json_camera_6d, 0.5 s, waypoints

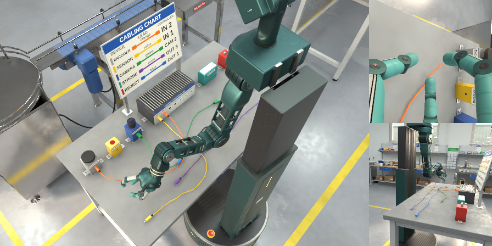R -226 267 1295, -76 39 52, -34 -92 19, 42, tips 0 -29 153, 26 15 153, -25 15 153. Base. Camera 1311, 0 -58 -82
{"arm": {"position": [-0.226, 0.267, 1.295], "rotation": [-0.557, 0.036, -0.830, -0.341, -0.921, 0.189], "gripper": 0.042, "thumb": [0.000, -0.029, 0.153], "index": [0.026, 0.015, 0.153], "middle": [-0.025, 0.015, 0.153]}, "base": [0.000, 0.000, 0.000]}

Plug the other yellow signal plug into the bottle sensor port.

{"arm": {"position": [-0.120, 0.329, 1.279], "rotation": [-0.165, 0.185, -0.969, -0.737, -0.676, -0.004], "gripper": 0.043, "thumb": [0.000, -0.029, 0.153], "index": [0.026, 0.015, 0.153], "middle": [-0.026, 0.015, 0.153]}, "base": [0.000, 0.000, 0.000]}
